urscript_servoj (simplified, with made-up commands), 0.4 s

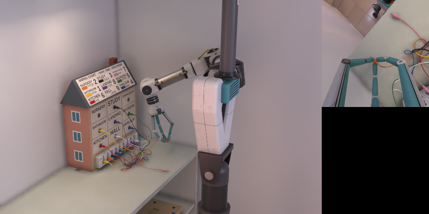R joints 82 68 -106 92 91 -84 13, 437 -512 86, -31 -4 -95, 93 19 -31, 8, tips 0 -12 198, 9 4 199, -9 4 199. Torso joints 521. Base. Camera -472 1439 1011, 41 -85 -33, -90 -43 -1
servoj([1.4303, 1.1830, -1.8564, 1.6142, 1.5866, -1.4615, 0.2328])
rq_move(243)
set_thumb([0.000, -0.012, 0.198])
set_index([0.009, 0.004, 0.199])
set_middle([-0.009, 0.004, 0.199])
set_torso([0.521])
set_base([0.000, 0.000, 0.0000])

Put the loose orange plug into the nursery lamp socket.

servoj([1.5413, 1.2817, -1.8232, 1.9077, 1.4784, -1.4546, -0.0501])
rq_move(255)
set_thumb([0.000, -0.007, 0.196])
set_index([-0.003, 0.001, 0.194])
set_middle([0.004, -0.001, 0.194])
set_torso([0.522])
set_base([0.000, 0.000, 0.0002])
